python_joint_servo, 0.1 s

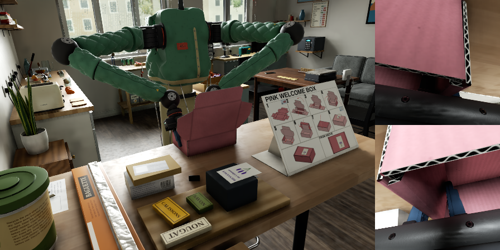R joints 90 58 -121 121 35 -53 84, 716 -283 39, 55 5 -83, -7 100 1, 26. L joints 91 18 -122 113 -136 71 -64, 692 -53 25, 53 3 -85, -6 100 0, 9. Torso joints 841. Base. Camera 1709 -649 526, -87 34 -36, 38 92 -5
right.servo_j([1.573, 1.010, -2.109, 2.108, 0.608, -0.931, 1.462])
right.gripper.move(0.026)
left.servo_j([1.591, 0.309, -2.126, 1.969, -2.379, 1.243, -1.124])
left.gripper.move(0.009)
torso.move(0.841)
base.move(0.000, 0.000, 0.000)

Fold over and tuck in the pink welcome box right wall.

right.servo_j([1.553, 1.017, -2.102, 2.110, 0.540, -0.939, 1.493])
right.gripper.move(0.008)
left.servo_j([1.585, 0.307, -2.133, 1.969, -2.412, 1.248, -1.108])
left.gripper.move(0.000)
